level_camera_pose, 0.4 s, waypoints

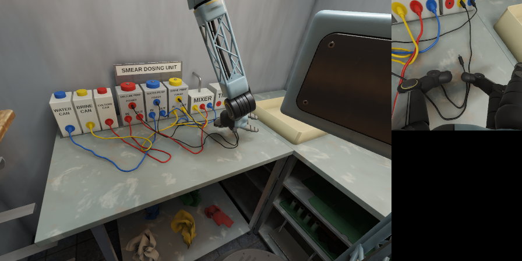R 200 471 752, 11 73 68, 99 -12 -3, 18, tips 0 -22 158, 30 125 157, 0 19 160, -30 121 160. Camera 1332, 4 56 83, 100 -7 0
R550618438511573568599488497018t500500500i500500500m500500500r500500500

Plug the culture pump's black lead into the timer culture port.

R557627450487573567594488532018r500504496
